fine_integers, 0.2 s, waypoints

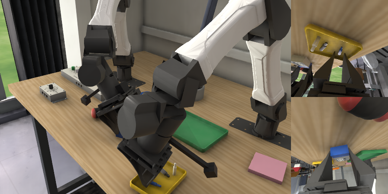R 350 -20 21, -15 55 -82, -97 -26 0, 50. L 449 177 18, 11 -42 -90, 97 25 0, 26. Camera 783 451 445, -67 -58 -46, -66 75 2
35025,-2018,2110,-21376,16437,6716,4980,44905,17728,1753,16913,21888,-3837,2576

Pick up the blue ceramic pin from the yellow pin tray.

35013,-1997,2110,-21375,16435,6719,4485,44904,17728,1753,16883,21911,-3836,2572
